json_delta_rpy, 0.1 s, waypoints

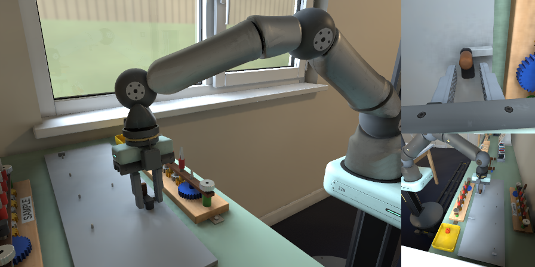R 683 -133 830, 0 11 -99, -100 -1 0, 31. Camera 863 333 1143, -52 -79 -33, -84 55 0

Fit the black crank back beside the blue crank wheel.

{"arm": {"position": {"x": -0.6, "y": -0.8, "z": -8.0}, "rotation": {"roll": -0.8, "pitch": -0.2, "yaw": 0.0}}}
